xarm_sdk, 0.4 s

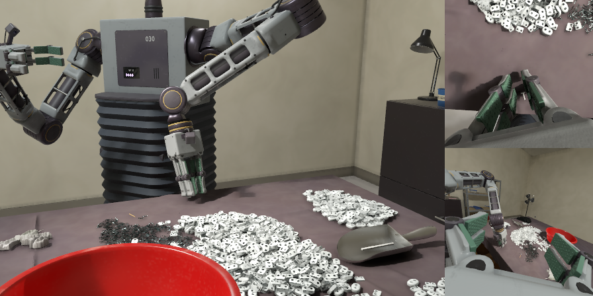R 500 -29 357, 0 100 -7, 99 -1 -12, 112. L 415 352 32, 16 29 -95, 88 -47 0, 21. Camera 1315 835 383, -89 -39 -23, -41 91 0
right.set_servo_cartesian([499.5, -29.0, 357.3, -120.9, -81.9, 30.9])
right.set_gripper_position(849)
left.set_servo_cartesian([414.5, 352.0, 32.5, 179.9, -19.0, 61.8])
left.set_gripper_position(161)

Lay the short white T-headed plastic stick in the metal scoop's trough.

right.set_servo_cartesian([499.3, -29.2, 357.4, -120.7, -82.0, 30.7])
left.set_servo_cartesian([414.4, 352.2, 23.5, 179.8, -18.9, 61.8])
